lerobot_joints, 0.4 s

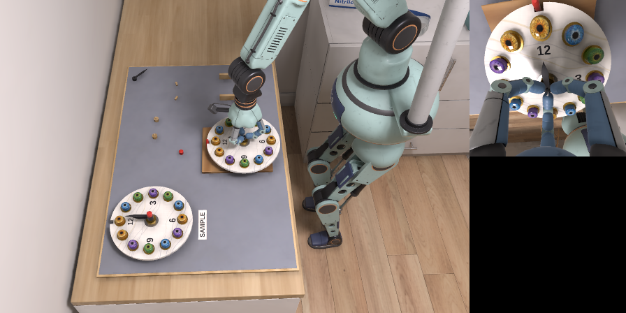R joints -24 30 114 -5 30 156, 404 186 71, 1 0 -100, -60 -80 0, 10, tips 0 -13 133, 11 7 132, -10 7 132. Torso joints 309. Base. Camera 469 1031 1126, -3 -59 -81, -100 4 0
{"j1.pos": -24.3, "j2.pos": 30.4, "j3.pos": 114.4, "j4.pos": -5.0, "j5.pos": 30.0, "j6.pos": 155.7, "grip.pos": 7, "thumb_x.pos": 0.0, "thumb_y.pos": -13.3, "thumb_z.pos": 132.6, "index_x.pos": 10.8, "index_y.pos": 7.1, "index_z.pos": 132.1, "middle_x.pos": -10.4, "middle_y.pos": 6.6, "middle_z.pos": 132.1, "t1.pos": 308.8, "forward.pos": 0.0, "left.pos": 0.0, "turn_left.pos": 0.0}

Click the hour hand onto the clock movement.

{"j1.pos": -24.2, "j2.pos": 31.5, "j3.pos": 114.0, "j4.pos": -5.1, "j5.pos": 29.3, "j6.pos": 156.3, "grip.pos": 0, "thumb_x.pos": 0.0, "thumb_y.pos": 4.3, "thumb_z.pos": 117.6, "index_x.pos": -9.2, "index_y.pos": -9.9, "index_z.pos": 110.1, "middle_x.pos": 9.6, "middle_y.pos": -7.4, "middle_z.pos": 111.1, "t1.pos": 308.8, "forward.pos": 0.1, "left.pos": 0.0, "turn_left.pos": 0.0}
